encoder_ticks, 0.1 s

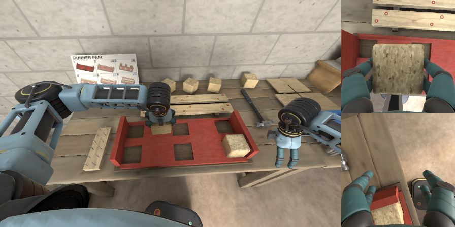R joints 75 66 -83 112 -112 101 45, 438 -352 124, 0 -34 -94, -100 0 0, 102, tips 19 -59 131, 19 59 131, -19 59 132, -19 -59 131. L joints 82 44 -87 123 -116 95 8, 445 143 152, 32 13 -94, 35 -94 -1, 83, tips 19 50 131, 19 -50 132, -19 -50 131, -19 50 132. Torso joints 711. Base. Head 14 49. Camera 130 18 595, 63 16 -76, 24 -97 0
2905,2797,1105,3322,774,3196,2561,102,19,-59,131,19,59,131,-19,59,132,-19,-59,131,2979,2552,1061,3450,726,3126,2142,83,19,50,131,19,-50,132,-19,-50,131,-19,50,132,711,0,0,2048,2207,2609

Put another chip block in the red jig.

2905,2798,1105,3323,774,3195,2561,102,19,-59,131,19,60,131,-19,59,131,-19,-60,131,2975,2421,1056,3445,726,3170,2241,69,19,21,129,19,-6,125,-19,-5,124,-19,5,124,711,0,0,2048,2207,2609
